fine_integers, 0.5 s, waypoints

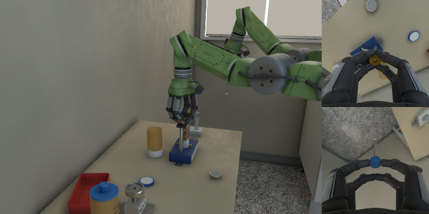R 537 -414 250, 31 -15 -94, 43 90 0, 17, tips 19 -16 131, 18 17 131, -18 5 130, -18 -6 130. L 530 68 158, 0 0 -100, 39 92 0, 0, tips 19 7 144, 18 -8 144, -18 -7 144, -18 7 144. Base. Camera 119 941 519, 47 -83 -31, -87 -49 0
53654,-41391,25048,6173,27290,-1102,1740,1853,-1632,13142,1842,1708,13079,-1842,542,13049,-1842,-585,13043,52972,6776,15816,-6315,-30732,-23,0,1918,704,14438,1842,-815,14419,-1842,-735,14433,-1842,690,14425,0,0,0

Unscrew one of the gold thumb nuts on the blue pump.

53647,-41397,25058,6174,27292,-1098,269,1847,-292,12437,1842,-655,11386,-1842,-1535,11539,-1842,1434,11537,52993,6801,15952,11478,-29225,17,0,1845,-103,14018,1842,510,13752,-1842,637,13736,-1842,-586,13807,18,19,1
